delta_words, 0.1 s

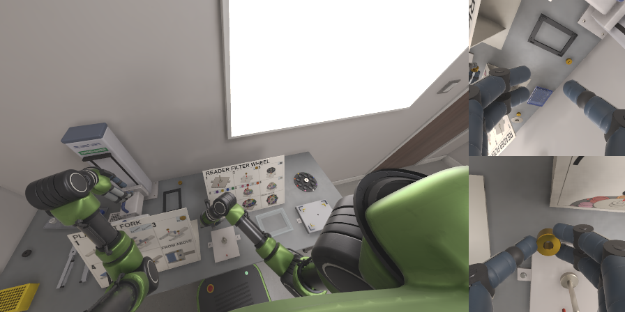R -109 815 246, -3 99 10, 92 -1 40, 14, tips 0 -17 145, 12 14 146, -12 15 146. L -410 531 280, 15 96 24, -64 -9 76, 32, tips 0 25 146, 12 -24 147, -12 -24 147. Base. Camera 1678, 0 77 64, 100 0 0

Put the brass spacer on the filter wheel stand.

R right 25 up 39 near 26 tipnear 1 ccw 9 close 14t500507498i500495498m500495499 L right 0t500500500i500500500m500500500 B500500500
